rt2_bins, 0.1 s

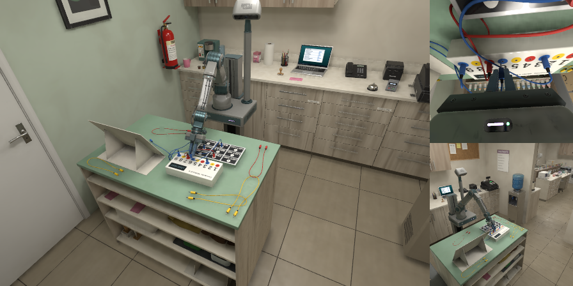R 694 120 96, 63 3 -78, -5 100 0, 12. Base. Camera 1626 830 996, -70 -41 -58, -47 88 -6

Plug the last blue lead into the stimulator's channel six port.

0 127 129 129 128 128 128 255 128 128 128
